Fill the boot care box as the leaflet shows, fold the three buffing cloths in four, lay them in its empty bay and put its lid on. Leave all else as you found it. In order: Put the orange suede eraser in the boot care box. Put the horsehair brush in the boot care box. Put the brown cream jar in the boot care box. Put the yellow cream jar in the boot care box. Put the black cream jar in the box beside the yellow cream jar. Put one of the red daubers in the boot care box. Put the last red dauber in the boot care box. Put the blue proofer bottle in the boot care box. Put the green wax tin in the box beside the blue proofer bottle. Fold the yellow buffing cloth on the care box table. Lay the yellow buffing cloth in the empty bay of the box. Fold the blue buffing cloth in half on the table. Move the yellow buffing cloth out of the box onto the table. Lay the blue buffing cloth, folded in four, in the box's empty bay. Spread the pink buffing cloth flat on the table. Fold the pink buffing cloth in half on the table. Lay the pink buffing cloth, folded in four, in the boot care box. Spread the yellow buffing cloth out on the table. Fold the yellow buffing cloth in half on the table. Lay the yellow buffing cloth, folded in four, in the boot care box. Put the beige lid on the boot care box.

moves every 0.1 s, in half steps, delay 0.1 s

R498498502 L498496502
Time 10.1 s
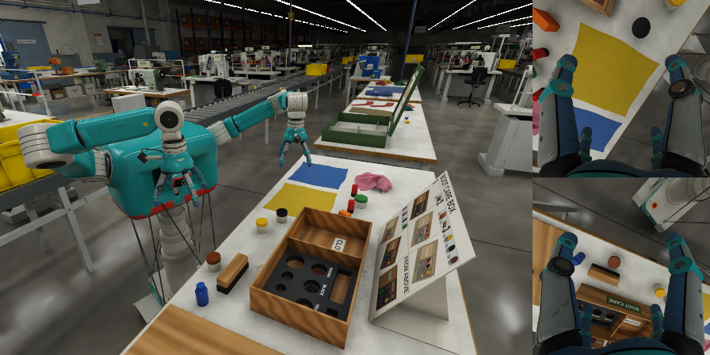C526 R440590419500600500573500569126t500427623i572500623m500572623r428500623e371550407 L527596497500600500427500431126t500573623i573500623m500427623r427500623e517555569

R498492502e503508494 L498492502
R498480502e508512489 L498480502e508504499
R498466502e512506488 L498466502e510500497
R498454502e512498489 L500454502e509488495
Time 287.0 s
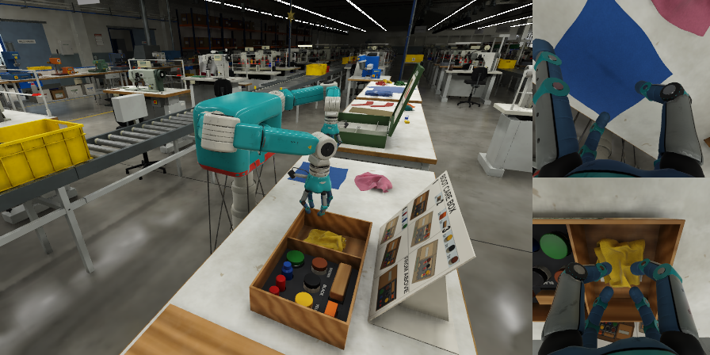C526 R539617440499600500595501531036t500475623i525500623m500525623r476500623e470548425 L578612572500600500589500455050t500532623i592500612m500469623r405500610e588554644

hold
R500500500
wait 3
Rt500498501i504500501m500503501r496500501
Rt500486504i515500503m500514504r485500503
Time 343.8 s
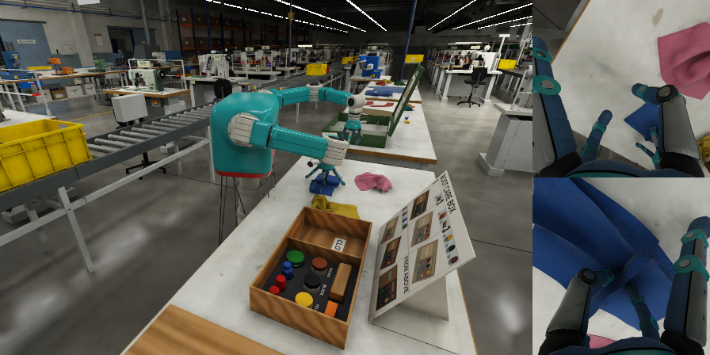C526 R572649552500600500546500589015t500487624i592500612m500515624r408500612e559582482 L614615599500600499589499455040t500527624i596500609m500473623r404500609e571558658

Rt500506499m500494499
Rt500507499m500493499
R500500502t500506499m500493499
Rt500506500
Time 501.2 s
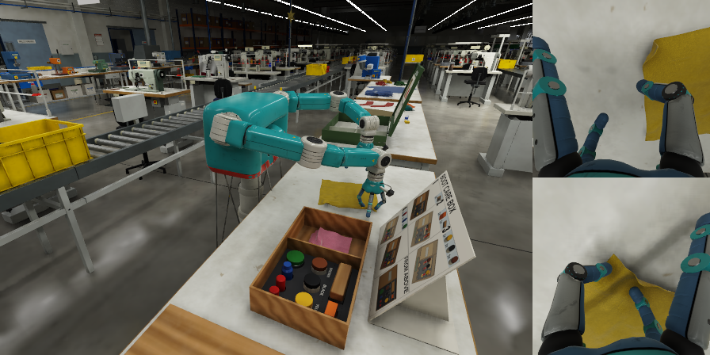C526 R608648494500600500409500541038t500474623i596500609m500526623r404500608e539581476 L617632560500600500540500409055t500534623i595500610m500466623r404500608e597565629

R496472501 L477496493500466500500
R496468501t500495500m500505500 L477496493500466500500
R492468503t500493500m500508500 L477496493500468500500
R483470504500498500500m500507500e496478467 L477496495500468500500
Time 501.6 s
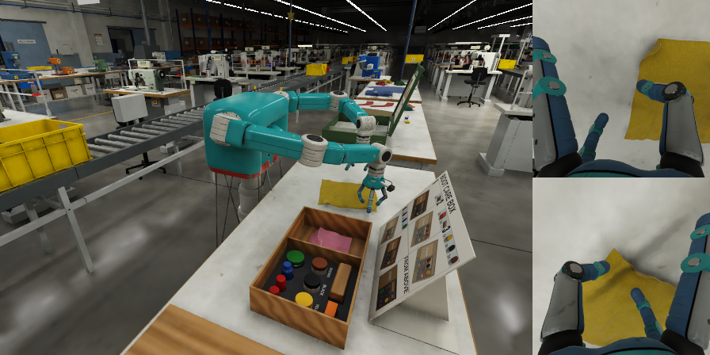C526 R607642495500600500409500541047t500469623i596500609m500530623r404500608e538578473 L613632558500600500562500422055t500534623i595500610m500466623r404500608e597565628

R473472504500496500500e492480456 L477496495500466500500e500494498
R463472505500494500500 L475496494500466500500
R451474505500492500500 L475494492500466500500
R443476506500492500500 L475496492500466500500
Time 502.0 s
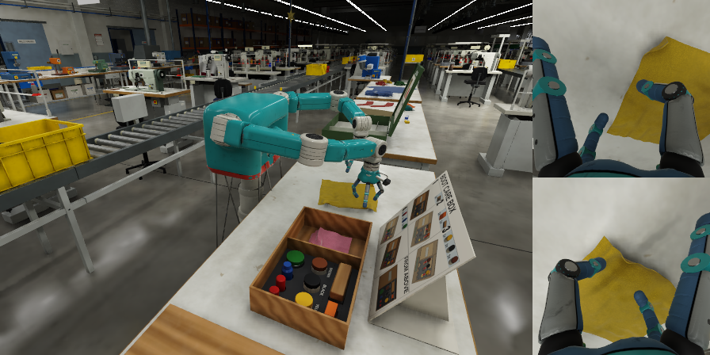C526 R599637496500600499407501537055t500466623i596500609m500534623r404500608e536574462 L608631557500600500580500440055t500534623i595500610m500466623r404500608e597565628

R440476508500492500500 L477496493498466500500
R442476508500492500500 L477496493498468500500
R449480507500492502500 L479496493500470500500
R457482506500494502500 L483496494500474500500
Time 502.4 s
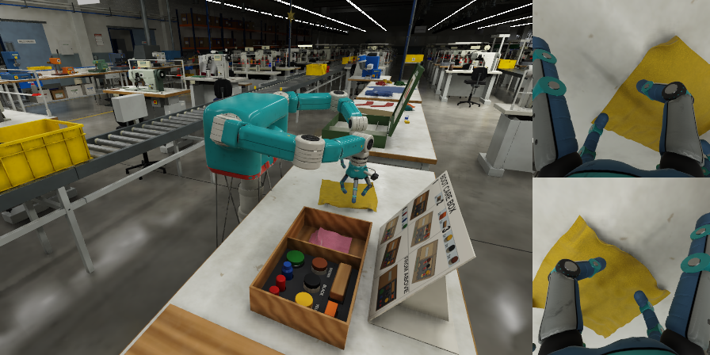C526 R587633497500600499405501532055t500466623i596500609m500534623r404500608e531572452 L603631555500600500592500461055t500534623i595500610m500466623r404500608e598565627

R469486506502496500500 L486496496500480500500
R479490503 L490496499500486500500
R488494502500498500500
hold
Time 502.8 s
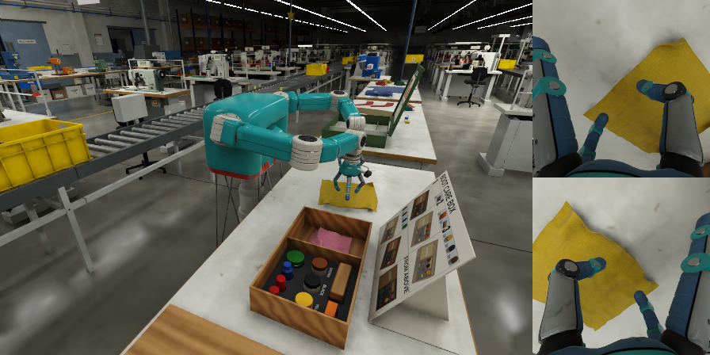C526 R582631498500600500404500530055t500466623i596500609m500534623r404500608e529571449 L601631554500600500596500471055t500534623i595500610m500466623r404500608e598565626

hold
L498498502
R500498500
R500506500 L496506499
R502516500500498500500 L496516497
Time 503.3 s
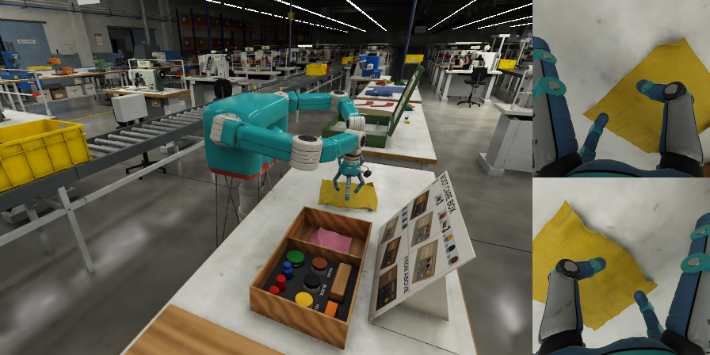C526 R583632498500600500404500529055t500466623i596500609m500534623r404500608e529571449 L601632554500600500596500471055t500534623i595500610m500466623r404500608e598565626

R502528500500496500500 L495526495
R504534499500496500500 L493534495
R504536499500496500500 L493536495
R504536501500496500500e503514508 L493536495
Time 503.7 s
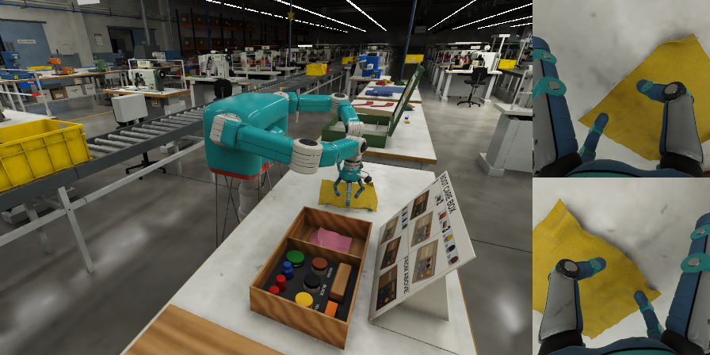C526 R584639498500600500404500526055t500466623i596500609m500534623r404500608e530576451 L600639553499600500596501471055t500534623i595500610m500466623r404500608e598569624

R504534501500496500500 L495534495
R504530499 L495530495500498498500
R502522500500498500500 L494522497
R500514500 L496514499
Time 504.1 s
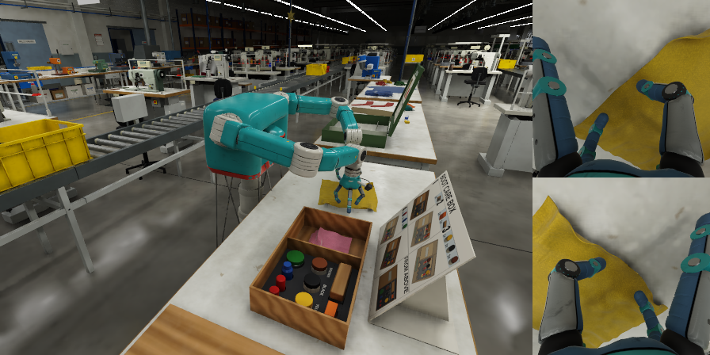C526 R585646497500600500403500524055t500466623i596500609m500534623r404500608e530579452 L599646552500600500596500472055t500534623i595500610m500466623r404500608e597573622

R498510500 L498510500
R498508502 L498508500
R498508502 L498508500
R498506500 L500508502
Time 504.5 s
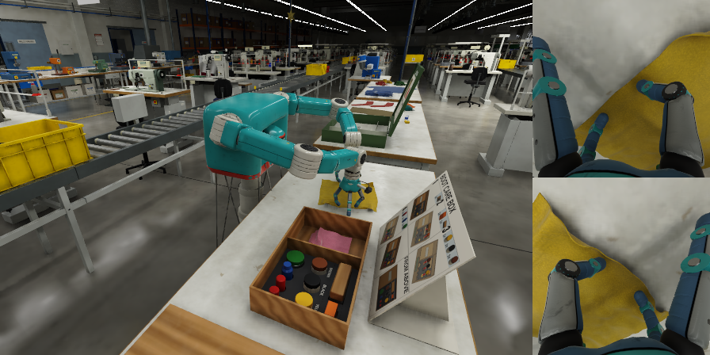C526 R585649497499600500403500524055t500466623i596500609m500534623r404500608e530580453 L599648552500600500596500472055t500534623i595500610m500466623r404500608e597574622

R498502500
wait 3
R500500500
Rt500503500m500496500 Lt500496500m500504500
Rt500504500 Lt500495500
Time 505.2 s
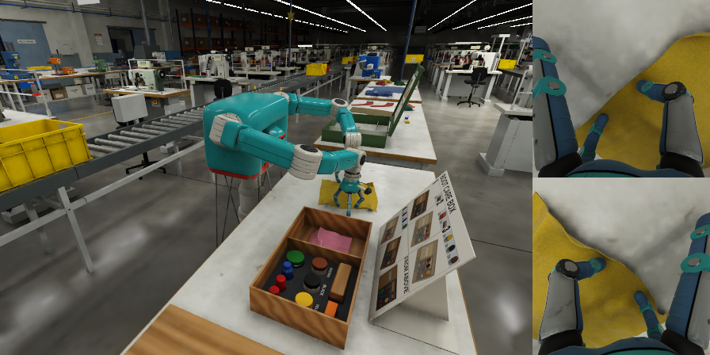C526 R585650497499600500403499524055t500466623i596500609m500534623r404500608e530580453 L599649552500600500596500472055t500534623i595500610m500466623r404500608e597575622

Lm500505500
Rt500504500m500496500 Lt500495500m500504500
Rt500504500m500496500 Lt500495500m500504500
Rt500504500 Lt500495500m500504500
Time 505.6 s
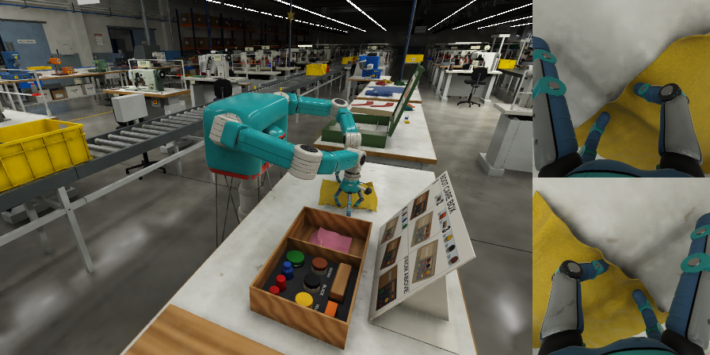C526 R585650497500600500403500524046t500471623i596500609m500530623r404500608e530580453 L599649552500600500596500472045t500528623i595500610m500470623r404500608e597575622

Rt500504501m500496501 Lt500495500m500504500
Rt500504501 Lt500495500m500504500
Rt500504500m500496500 Lt500495500m500504501
Rt500506500m500495500 Lt500495500
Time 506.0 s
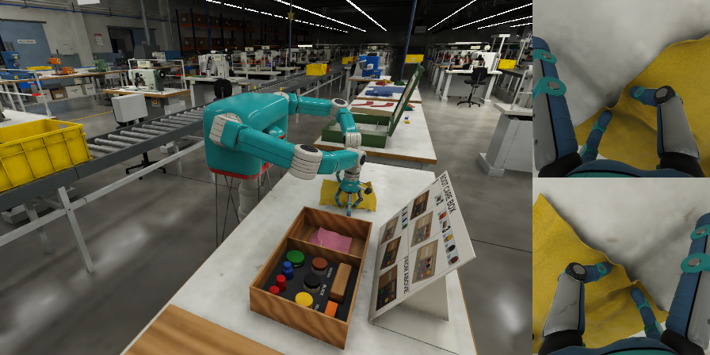C526 R585649497500600500403500524037t500476623i596500609m500526623r404500608e530580453 L599649552500600500596500472034t500521623i595500610m500474623r404500608e597575622

Rt500506500m500495500 Lt500495500m500504500
Rt500505500m500495500 Lt500495500m500505500
Rt500505500m500495500 Lt500495500
Rt500505500m500495500 Lt500495500m500504500
